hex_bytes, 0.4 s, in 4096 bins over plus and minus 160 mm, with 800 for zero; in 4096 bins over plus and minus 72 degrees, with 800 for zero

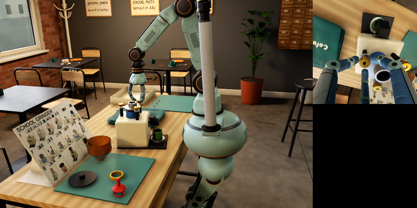R -112 496 1527, -1 100 0, -46 0 -89, 32, tips 0 -24 147, 20 12 147, -21 12 147. Base. Camera 738, -1 33 94, 100 3 0

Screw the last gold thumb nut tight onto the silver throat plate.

8008008007FF801250C69800800800800800800800800800800800800
